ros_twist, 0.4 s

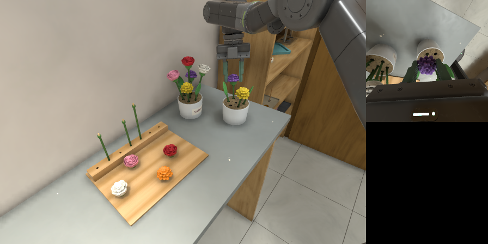R 728 47 147, -28 4 -96, -48 -87 11, 41. Camera 73 385 541, 76 -16 -63, -26 -96 -6

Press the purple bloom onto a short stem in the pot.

twist: {linear: {x: 0.000, y: 0.000, z: 0.000}, angular: {x: 0.00, y: 0.00, z: 0.00}}
gripper: {position: 0.053}
